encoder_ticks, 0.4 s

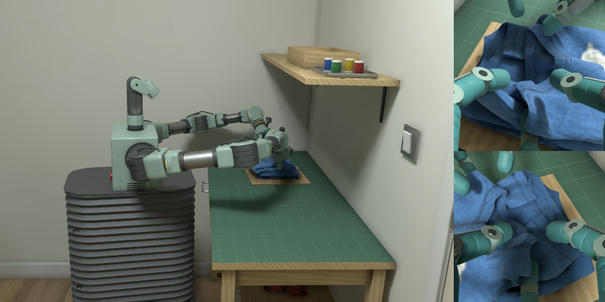R joints 103 27 -101 83 -74 35 -85, 652 30 100, 38 74 -55, 64 -64 -42, 37, tips 0 -26 147, 23 13 147, -24 14 146. L joints 89 39 -75 66 -73 80 -140, 644 135 102, 16 -82 -55, -80 -43 42, 42, tips 0 29 146, 25 -14 147, -25 -14 147. Torso joints 128. Base. Camera -7 -1765 672, 21 94 -28, 98 -22 3
3220,2355,899,2994,1207,2449,1083,37,0,-26,147,23,13,147,-24,14,146,3065,2487,1190,2794,1214,2962,454,42,0,29,146,25,-14,147,-25,-14,147,128,0,0,2048

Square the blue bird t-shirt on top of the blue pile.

3224,2362,891,3011,1204,2440,1096,24,0,-18,147,16,10,147,-19,11,146,3062,2499,1192,2808,1215,2960,457,28,0,23,146,17,-10,147,-19,-10,147,128,0,0,2048
